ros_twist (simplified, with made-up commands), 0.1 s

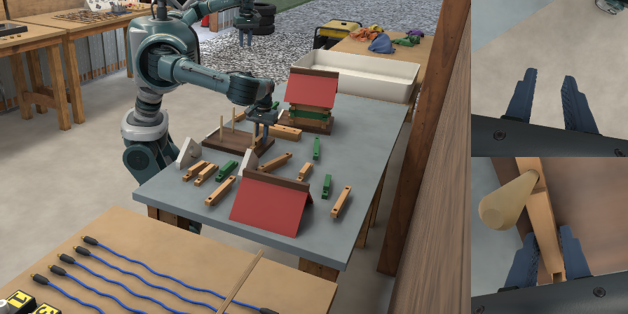R 396 -141 40, -1 0 -100, -87 50 1, 24. L 364 370 282, 0 2 -100, -95 -30 0, 28. Base. Camera 200 -1610 736, 6 88 -47, 100 -5 4

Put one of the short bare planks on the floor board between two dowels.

right_twist: {linear: {x: 0.000, y: 0.000, z: 0.000}, angular: {x: 0.00, y: 0.00, z: 0.00}}
right_gripper: {position: 0.035}
left_twist: {linear: {x: 0.000, y: 0.000, z: 0.000}, angular: {x: 0.00, y: 0.00, z: 0.00}}
left_gripper: {position: 0.028}
cmd_vel: {linear: {x: 0.000, y: 0.000}, angular: {z: 0.00}}
